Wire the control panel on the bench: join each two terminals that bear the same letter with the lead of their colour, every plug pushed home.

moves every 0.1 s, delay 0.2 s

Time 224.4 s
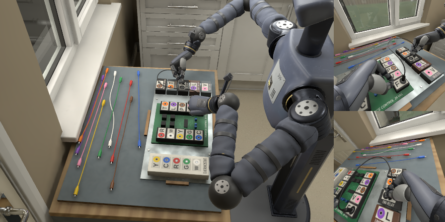C546 R515728517515561423403525501000t514543625i517552626m507545562r489543556l478542551e596674598 L532724471509587549597504475000t514461623i518449625m506456568r490458561l479460554e543701361

L496497499481503504500
L497497499481503504500
L497497499482502504500
L497497499484502503500
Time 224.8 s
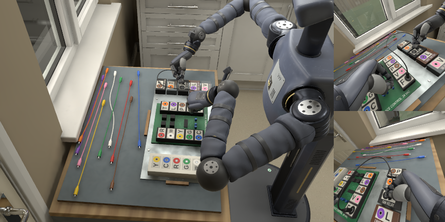C546 R515728517515561422403525501000t514543625i517552626m507545562r489543556l478542551e596675599 L530724469505597524596503470000t514461623i518449625m506456568r490458561l479460554e534693371

L497498499488502502500
L498499499491501502500
hold
hold
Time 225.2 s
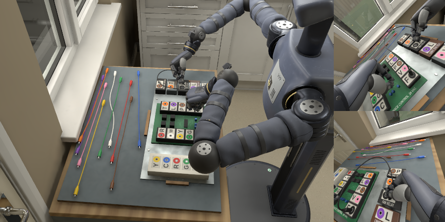C546 R515728517515561422403525501000t514543625i517552626m507545562r489543556l478542551e596675599 L529723468501600502595500468000t514461623i518449625m506456568r490458561l479460554e528686381

hold
hold
hold
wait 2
Lt501498499i500500499
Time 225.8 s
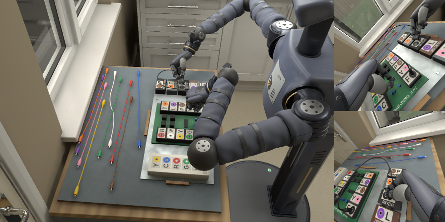C546 R515728517515561422403525501000t514543625i517552626m507545562r489543556l478542551e596675599 L529723468500600500595500468000t514461623i518449625m506456568r490458561l479460554e528685383

Lt501508502i499487503m499501510
Lt500525503i501466503m499496531r500501501l500500501
Lt500545501i504452499m499463551r500501503l500500502
Lt501540498i506460495m497438543r500501505
Li506474495m499449522l500500502
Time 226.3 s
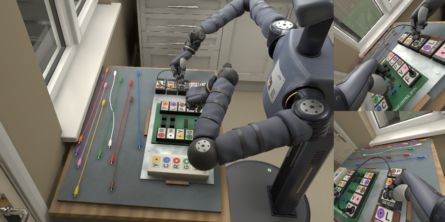C546 R515728517515561422403525501000t514543625i517552626m507545562r489543556l478542551e596675599 L529723468500600500595500468009t514470625i517434629m507458582r490459561l479460555e528685383

Lt501513497m503477503
Lm503490499l500500502
Lt500503499i500498499m502494500
Li499500500
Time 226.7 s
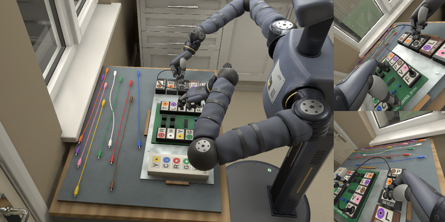C546 R515728517515561422403525501000t514543625i517552626m507545562r489543556l478542551e596675599 L529723468500600500595500468096t515510624i524395625m504400625r490460566l478460557e528685383

Lt500499500
Ll500501501
hold
Lt500490502i500505501m500505500l501501501
Lt500482502i500512501m500512500
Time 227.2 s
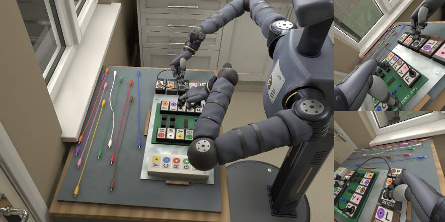C546 R515728517515561422403525501000t514543625i517552626m507545562r489543556l478542551e596675599 L529723468500600500595500468096t515512623i523394624m506394625r490460566l478460559e528685383

Lt500484501i500512501m500512500
Lt500489500i500508499m500512500
Lt500489500i501508499m500512500
Lt500485500i501510500m500512500
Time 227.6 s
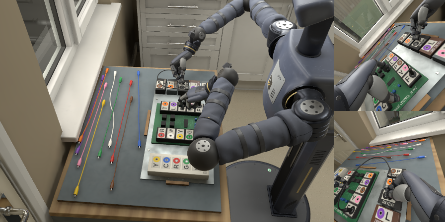C546 R515728517515561422403525501000t514543625i517552626m507545562r489543556l478542551e596675599 L529723468500600500595500468076t515496625i523406626m506404625r490460566l479461560e528685383

Lt500487500i500511500m500512500
Lt500490500i500512500m500512500
Lt500491500i500512500m500512500
Lt500498500i500513500m500511500
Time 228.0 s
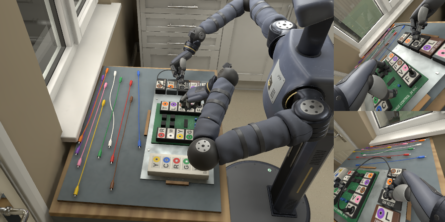C546 R515728517515561422403525501000t514543625i517552626m507545562r489543556l478542551e596675599 L529723468500600500595500468048t515481625i524418626m506419626r490460566l479461560e528685383

Lt500497500i500506500m500505500
Lt500500499i500501500m500501500
Lt500493498i499502499m500502499r500500499l500500499
Lt500499500i500501500m500501500r499500500l500499500
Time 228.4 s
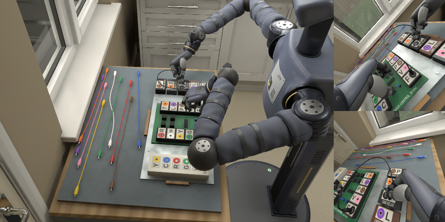C546 R515728517515561422403525501000t514543625i517552626m507545562r489543556l478542551e596675599 L529723468500600500595500468027t515475625i524432626m506433626r490460566l479461560e528685383

Lt500494499i500505499m500504499r500500499l500500499
Lt501489497i499507498m500506498r500500497l500500498
Lt502483495i499509498m500509497l501500497
Lt500505502i500498501m500498501r500500502l500500501
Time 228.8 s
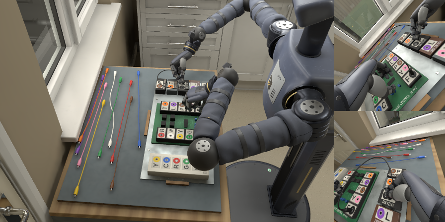C546 R515728517515561422403525501000t514543625i517552626m507545562r489543556l478542551e596675599 L529723468500600500595500468022t515471624i524434625m506434625r490460566l479461559e528685383

Lt499511503i501495502r500500502
Lr500500502
Lr500500501
hold
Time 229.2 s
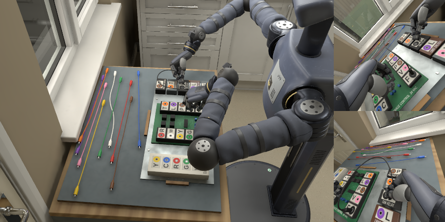C546 R515728517515561422403525501000t514543625i517552626m507545562r489543556l478542551e596675599 L529723468500600500595500468016t516468624i523437625m506437625r490460565l479461559e528685383

hold
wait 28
L503501507
L505502514500501500500
L507503519e495499522
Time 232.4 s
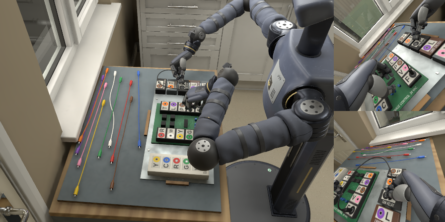C546 R515728517515561422403525501000t514543625i517552626m507545562r489543556l478542551e596675599 L529723468500600500595500468022t515472624i524435626m506435625r490460566l479461559e528685383

L508504520
L508503519
L507502516
L505501514
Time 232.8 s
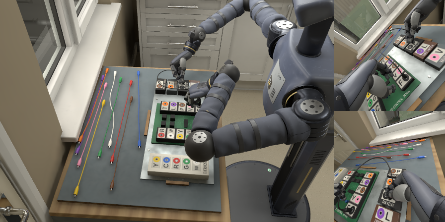C546 R515728517515561422403525501000t514543625i517552626m507545562r489543556l478542551e596674598 L532724475500600500594500467022t515472624i524435626m506435625r490460566l479461559e526685391

L504501512
L504501510e498495511
L503501507e498491508
L502500504
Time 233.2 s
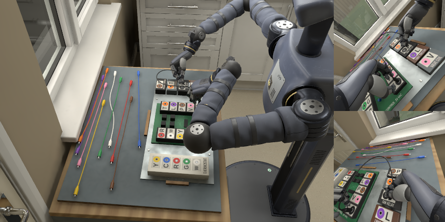C546 R515728517515561422403525501000t514543625i517552626m507545562r489543556l478542551e596674598 L534725481500600500594500467022t515472624i524435626m506435625r490460566l479461559e525686399

hold
hold
hold
hold
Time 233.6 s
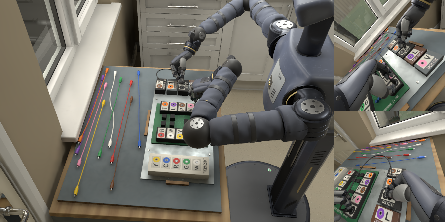C546 R515728517515561422403525501000t514543625i517552626m507545562r489543556l478542551e596674598 L535725484500600500594500467022t515472624i524435626m506435625r490460566l479461559e524684402

L500500500
hold
hold
hold
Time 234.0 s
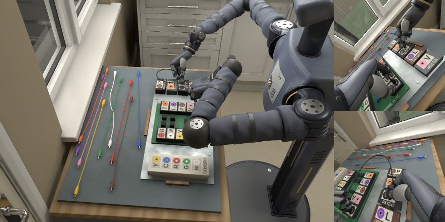C546 R515728517515561422403525501000t514543625i517552626m507545562r489543556l478542551e596674598 L535725484500600500594500467022t515472624i524435626m506435625r490460566l479461559e524684402

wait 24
Lt500496500i500505500m500504500
Lm500505500
Lt500496500i500506500m500505500
Lt500496500i500506500m500505500
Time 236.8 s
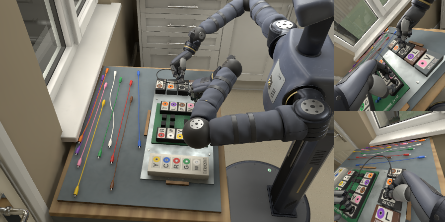C546 R515728517515561422403525501000t514543625i517552626m507545562r489543556l478542551e596674598 L535725484500600500594500467018t515470624i524437626m506437625r490460566l479461559e524684402

Li500506500m500505500
Lt500497500i500506499m500505500
Lt500496500i500501499m500505500
Lm500505500
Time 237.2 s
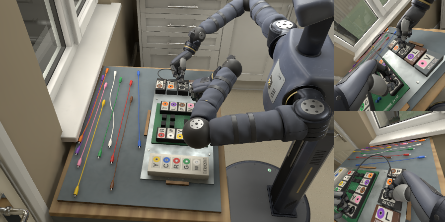C546 R515728517515561422403525501000t514543625i517552626m507545562r489543556l478542551e596674598 L535725484500600500594500467007t515466624i524444626m506443625r490460566l479461559e524684402

Lt500501500m500505500
Lm500506499
Lt500499500m500502499
Lt500494499i499501500m500501499r500500499l500500499
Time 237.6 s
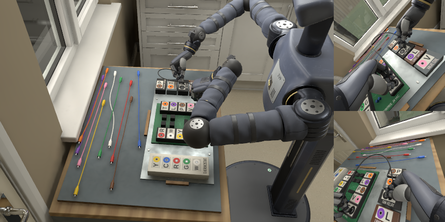C546 R515728517515561422403525501000t514543625i517552626m507545562r489543556l478542551e596674598 L535725484500600500594500467003t515465624i524445625m506449626r490460566l479461559e524684402

Lm500500499r500500497l501500498
Lm500501499l501500497
Lt500496499i500502499r500500497
Ll500499498
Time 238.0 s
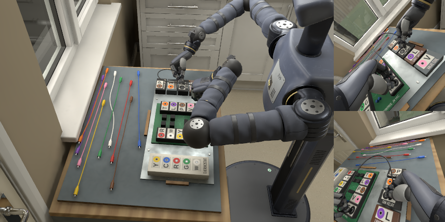C546 R515728517515561422403525501000t514543625i517552626m507545562r489543556l478542551e596674598 L535725483500600500594500467001t516463624i523444625m506450625r490460564l479461558e524684402

Lm500501500r500499498
hold
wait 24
L499501499
L498501498t500493498i499504499m500502499r500499498l500500499
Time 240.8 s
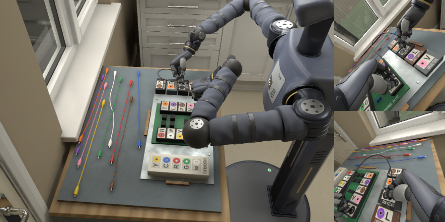C546 R515728517515561422403525501000t514543625i517552626m507545562r489543556l478542551e596674598 L535725483500600500594500467000t516462624i524444625m506451625r490459561l479460555e524684402

L498502498l500499498
L499504498
L500506499
L500506499
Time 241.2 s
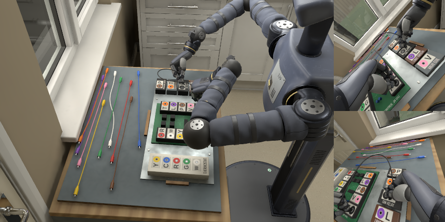C546 R515728517515561422403525501000t514543625i517552626m507545562r489543556l478542551e596674598 L534725483500600500594500467000t515461624i524444625m506452624r490458560l478459554e524684401

L500506499499500500500
hold
hold
hold
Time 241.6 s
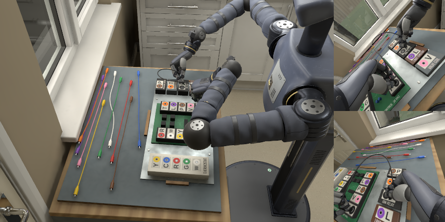C546 R516728517515561422403525501000t514543625i517552626m507545562r489543556l478542551e596674598 L534726483499600501594501467000t515461624i524444625m506453624r490458559l478459554e524684401

hold
hold
hold
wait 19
L500507499r499500501l500501501
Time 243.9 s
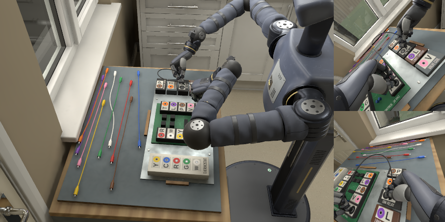C546 R515728517515561422403525501000t514543625i517552626m507545562r490543556l478542551e596674598 L534726483499600501594501467000t515461624i524444625m506453624r490458559l478459554e525684401

L500508498
L501509497r500501502l501501502
L501510497
hold
hold
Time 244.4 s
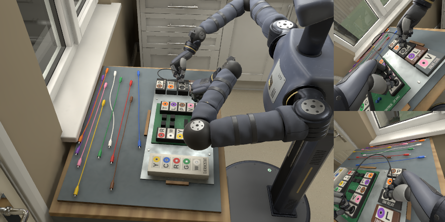C546 R516728517515561422403524501000t514543625i517552626m507545562r489543556l478542551e596674598 L535726483499600501594501467000t515461624i524444625m506453623r490459561l478460555e525685400

hold
hold
hold
hold
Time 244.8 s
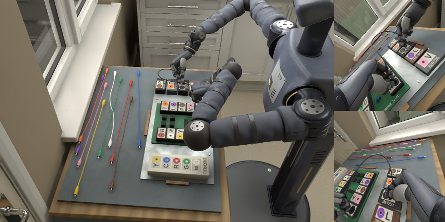C546 R516728517515561422403525501000t514543625i517552626m507545562r489543556l478542551e596674598 L535727483499600501594501467000t515461624i524444625m506453624r490459561l479460556e525685400

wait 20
L500504499
L500502500
Lt500498499i499501499m500496501r500500501l500500501
L500501500t500505500i500495500m500488502r500500502l500500502
L500500500t500510500i500491500m500483502r500501504
L499498500t500510500i500492500m500484501l500500502
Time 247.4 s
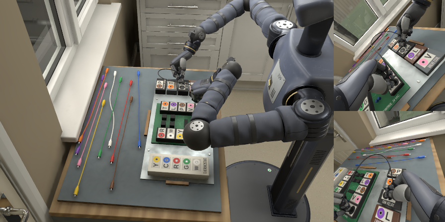C546 R515728517515561422403525501000t514543625i517552626m507545562r489543556l478542551e596674598 L535727483500600500594501467000t515461624i524444625m506452624r490459562l479460556e525685401

L500496500i500495500m500492500r500500502l500500502
L500495500
L500495499
L499495496t500500501
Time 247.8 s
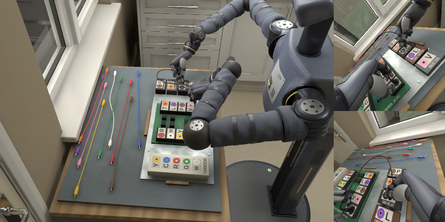C546 R515728517515561422403525501000t514543625i517552626m507545562r489543556l478542551e596674598 L535726483500600500594500467021t515471624i524435625m506434625r490460566l479461559e525685401

L497494492501500500500
L496492488503499499500
L495493483507497498500
L494495480510496497500
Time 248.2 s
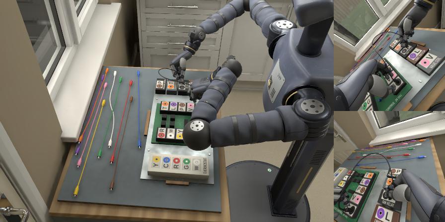C546 R515728517515561422403525501000t514543625i517552626m507545562r489543556l478542551e596674598 L534724481500600500594500467023t515472624i524434625m506434625r490460566l479460559e525684399

L492496478512496496500e511506456
L492495478512496496500
L494496482510497497500
L496497488507498498500
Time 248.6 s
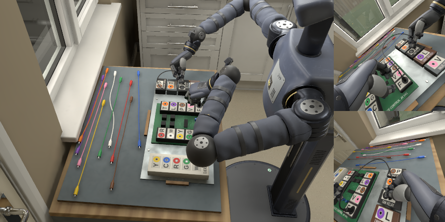C546 R515728517515561422403525501000t514543625i517552626m507545562r489543556l478542551e596674599 L531721473504599514596501472022t515472625i524434625m506434625r490460566l479460559e528686383

L498499494
hold
hold
hold
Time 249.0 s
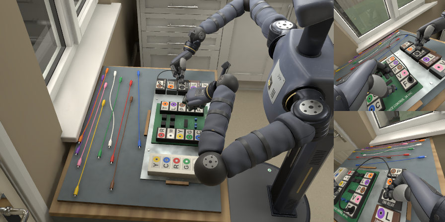C546 R515728517515561423403525501000t514543625i517552626m507545562r489543556l478542551e596675599 L530719468506597525597500475022t515472625i524434625m506434625r490460566l479460559e532688372

hold
hold
hold
hold
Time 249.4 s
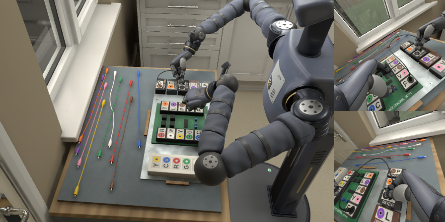C546 R515728517515561422403525501000t514543625i517552626m507545562r489543556l478542551e596675599 L530719468506597525597500475022t515472625i524434625m506434625r490460566l479460559e532688372

hold
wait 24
Rt502510496i501490496m500500503r500499502l500500501
Rt502495499i500504499m500499506r500498506l501499503
Rt501485499i498514500m499499510r500499506l501498507
